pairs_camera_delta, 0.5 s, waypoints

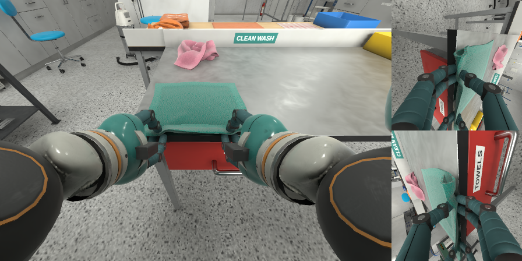R 74 9 286, -10 -14 98, 0 99 14, 2, tips 0 -13 147, 12 7 147, -12 6 147. L -82 10 288, 10 -12 99, -1 -99 -12, 1, tips 0 13 147, 12 -6 147, -12 -6 148. Base. Head 0 48. Camera 1036, 0 -67 -74

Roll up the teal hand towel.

R: position x=+0 y=-20 z=-3 rotation rx=-17.0 ry=+0.1 rz=+0.0 grip=-2 thumb thumb_x=+0 thumb_y=+12 thumb_z=-5 index index_x=+0 index_y=-8 index_z=-3 middle middle_x=+0 middle_y=-8 middle_z=-3 | L: position x=+0 y=-19 z=-5 rotation rx=-16.9 ry=-0.2 rz=+0.0 grip=-1 thumb thumb_x=+0 thumb_y=-11 thumb_z=-5 index index_x=+0 index_y=+7 index_z=-3 middle middle_x=+0 middle_y=+9 middle_z=-4 | head pan=-0.1 tilt=+0.0
